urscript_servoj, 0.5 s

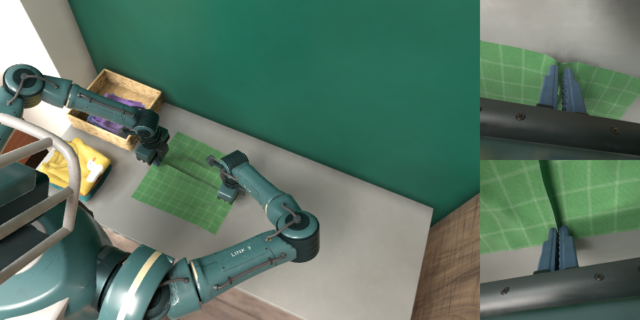R joints 90 46 -117 101 -95 63 -32, 444 -233 793, 0 0 -100, 100 -5 0, 2. L joints 93 13 -118 87 94 -63 -21, 456 31 808, 0 0 -100, 100 -6 0, 7. Torso joints 371. Base. Camera -15 -396 1911, 46 15 -88, 39 -92 5
servoj([1.5737, 0.8115, -2.0484, 1.7565, -1.6613, 1.1040, -0.5575]) # right
rq_move(250) # right
servoj([1.6187, 0.2234, -2.0599, 1.5199, 1.6492, -1.0931, -0.3658]) # left
rq_move(238) # left
set_torso([0.371])
set_base([0.000, 0.000, 0.0000])

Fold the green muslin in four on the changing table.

servoj([1.5722, 0.8111, -2.0491, 1.7548, -1.6600, 1.1042, -0.5587]) # right
rq_move(255) # right
servoj([1.6545, 0.2264, -2.0649, 1.5405, 1.6751, -1.0957, -0.3632]) # left
rq_move(155) # left
